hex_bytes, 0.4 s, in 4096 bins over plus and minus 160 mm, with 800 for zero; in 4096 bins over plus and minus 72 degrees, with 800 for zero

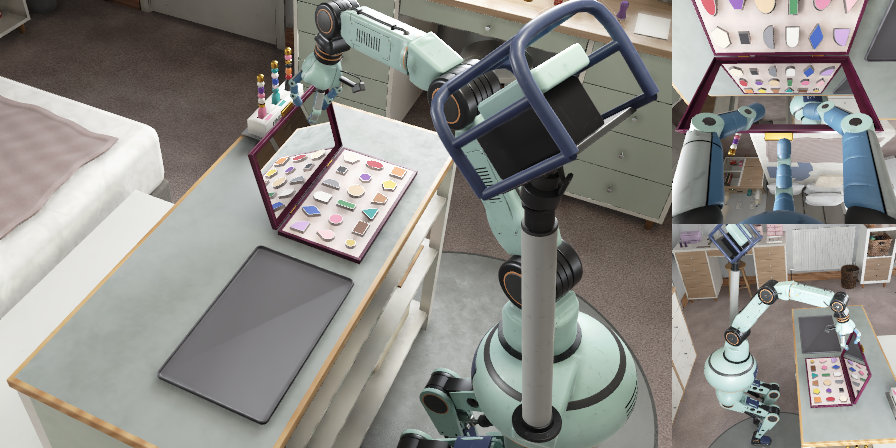R -33 1011 1447, -22 97 12, -82 -12 -56, 50, tips 0 -33 146, 28 16 146, -28 17 146. Base. Camera 1272, 2 69 72, 100 -2 0

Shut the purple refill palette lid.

5AE8FA8F87F67F67EDA70800800800800800800800800800800800800
